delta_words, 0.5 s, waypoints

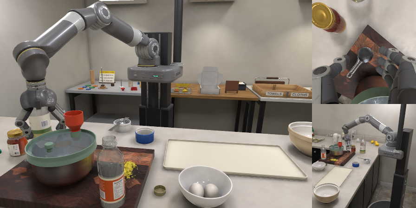R -419 324 737, -6 99 13, 91 0 42, 74, tips 0 -50 176, 30 47 178, 0 47 178, -30 48 178. Base. Camera 445, 0 28 96, 100 0 0

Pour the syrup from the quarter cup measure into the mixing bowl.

R right 2 down 55 away 1 tipnear 1 open 1t500500500i500500500m500500500r500500500 B500500500
